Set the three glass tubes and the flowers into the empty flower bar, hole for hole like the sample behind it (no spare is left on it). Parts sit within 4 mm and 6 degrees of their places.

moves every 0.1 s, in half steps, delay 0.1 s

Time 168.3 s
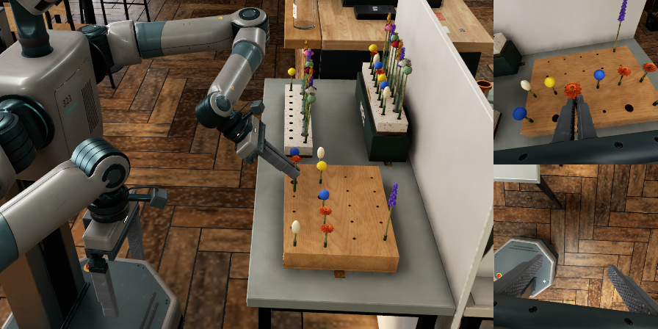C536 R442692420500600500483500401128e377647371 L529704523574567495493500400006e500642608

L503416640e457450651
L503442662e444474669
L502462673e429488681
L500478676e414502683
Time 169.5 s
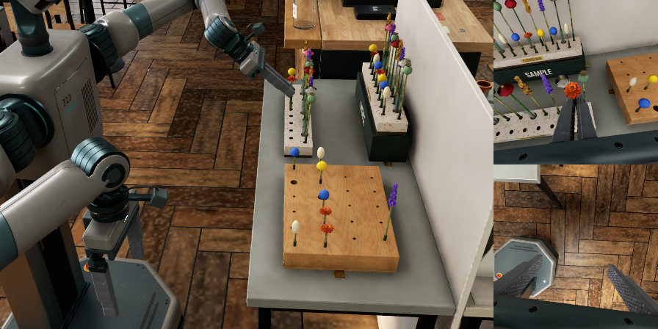C536 R442692420500600500483500401128e376647371 L531689595574567495493500400006e456641683

L507522675
L509526676
L512530675
L515536674
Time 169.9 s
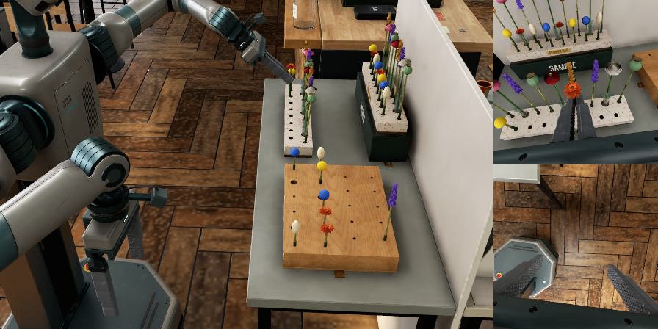C536 R442692420500600500483500401128e377647371 L533693626574567494493500400006e431649697

L515542668
L516552644
L515560614
L509562573501500498500
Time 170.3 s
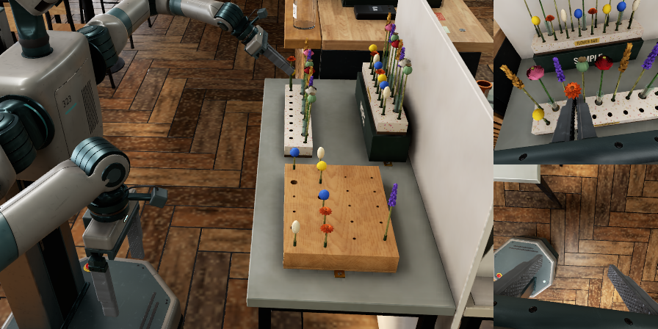C536 R442692420500600500483500401128e377647371 L536700653574567494493500400006e414654702

L503556539
L499540515
hold
hold
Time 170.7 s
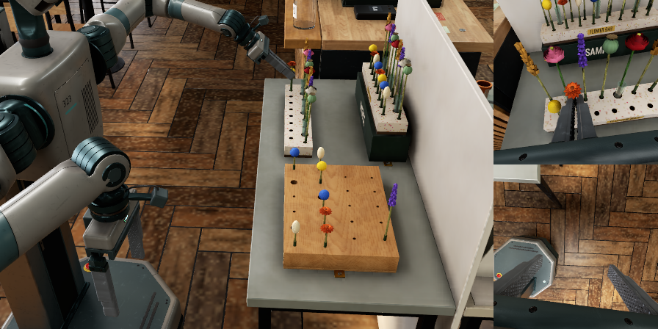C536 R442692420500600500483500401128e377647371 L537709662574567494492500400006e411655702

hold
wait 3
L499496497
hold
hold
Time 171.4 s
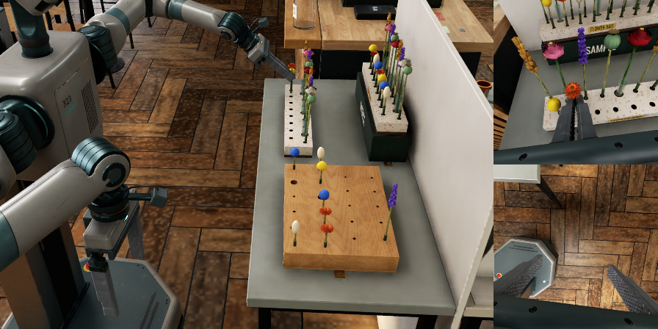C536 R442692420500600500483500401128e377647371 L537710662574567495493500400006e411655702

hold
L499506497
L497516496
L496530498
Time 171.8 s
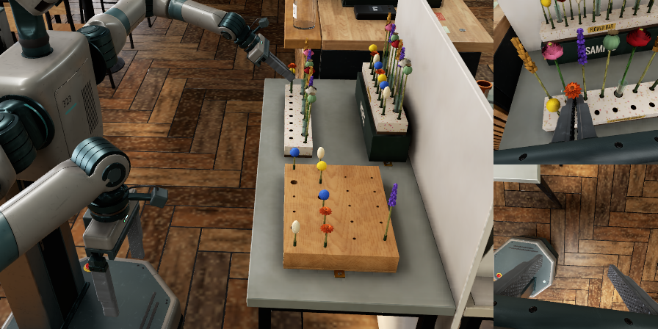C536 R442692420500600500483500401128e377647371 L537711662574567495493500400006e411655702

L498540499
L497544501
L498544499
L498534499
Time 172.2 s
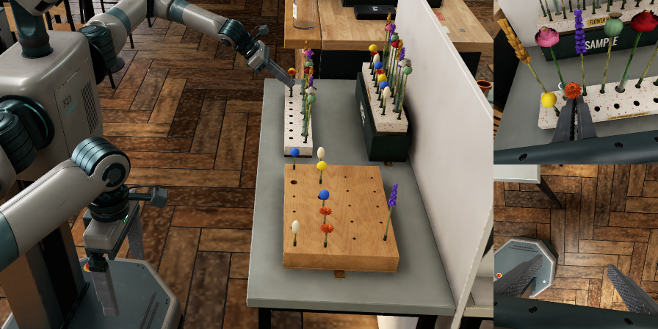C536 R442692420500600500483500401128e377647371 L537717662574567495493500400006e412655702

L496522498
L498510499
L498502499500500500511
hold
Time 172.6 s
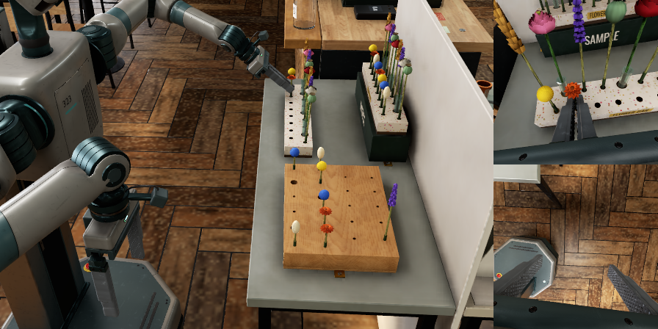C536 R442692420500600500483500401128e377647371 L537721662574567495493500400006e413655702

hold
hold
hold
hold
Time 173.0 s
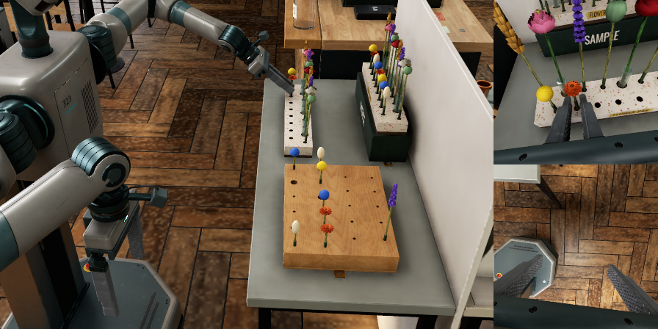C536 R442692420500600500483500401128e377647371 L537721662574567495493500400017e413655702

L478488500
L458480499
L449474486
L451474463
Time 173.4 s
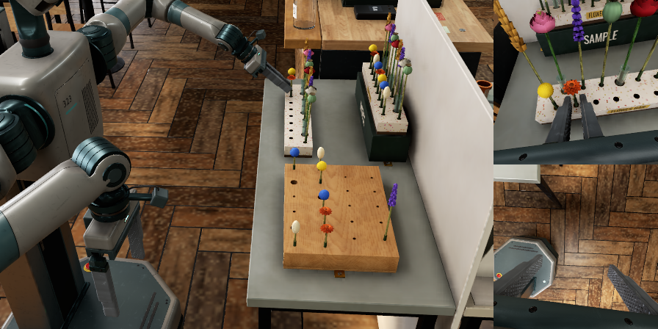C536 R442692420500600500483500401128e377647371 L534719662574567495493500400017e411655702

L467482417
L482488378
L494494345
Re501500503 L497496329e636484469
